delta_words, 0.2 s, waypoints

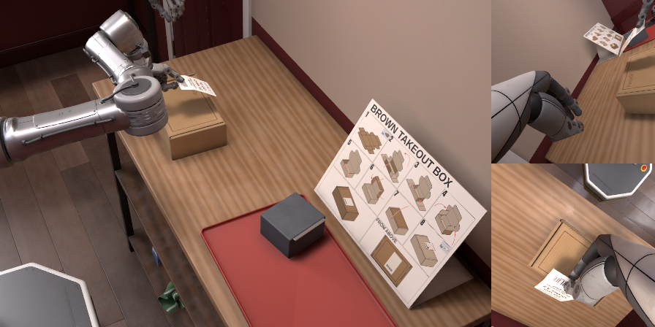R -192 1134 1471, 82 47 34, -43 88 -19, 0, tips 17 43 133, 18 55 134, 7 49 68, -11 47 60. L -238 1141 1807, 34 93 -16, -83 38 41, 8, tips 16 -38 135, 25 -62 135, 7 -63 135, -11 -63 131. Base. Camera 1333, -1 70 71, 100 1 0

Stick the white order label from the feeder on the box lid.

R right 1 near 1 tipaway 0t499515495i502489495m500500500r500499500 L right 1 near 1 tipaway 0 open 1t500500500i500500500m500500500r500499500 B496522500
